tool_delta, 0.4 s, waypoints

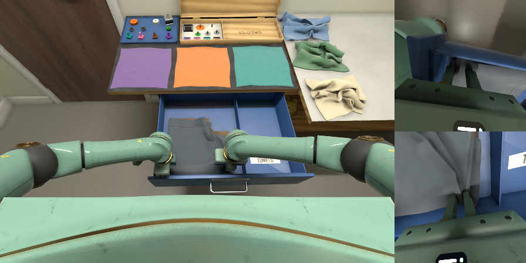R 110 729 222, -7 100 1, 100 7 1, 17. L -123 730 214, -4 100 0, 0 0 100, 26. Base. Head 0 63. Camera 1440, 0 89 46, 100 0 0

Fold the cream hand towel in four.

R500499500500500500517 L500500500500500500501 E500499
